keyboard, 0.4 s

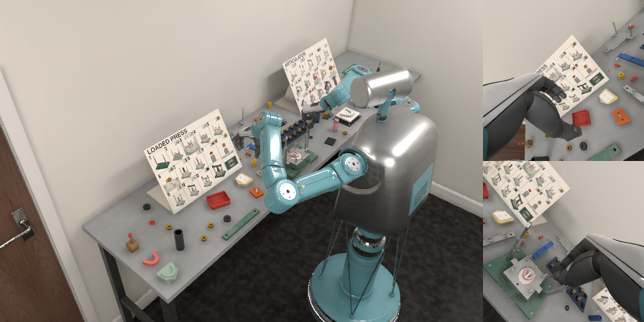R 295 1174 1636, -5 100 4, -86 -6 50, 0, tips 15 38 124, 17 54 126, 6 45 63. L 26 1091 1357, 0 100 0, 76 0 -66, 63, tips 15 -7 125, 21 -85 125, 4 -86 125. Base. Camera 1388, 0 64 76, 100 0 0

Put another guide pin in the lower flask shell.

R> a10 f81 s25 e2 thumb 1 -2 1 index -1 2 1
